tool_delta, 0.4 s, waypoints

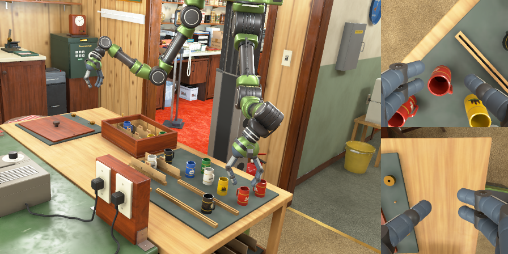R -498 507 1989, 0 100 0, 63 0 78, 30, tips 0 -24 146, 12 23 147, -12 23 147. L 232 568 1095, 7 98 -18, -100 8 6, 45, tips 0 32 145, 12 -31 147, -12 -31 147. Base. Camera 675, 3 34 94, 100 -9 0

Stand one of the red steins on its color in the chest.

R499500500500500500499t500500500i500500501m500500500 L480492499493479475500t500500500i500500500m500500500 B500500500
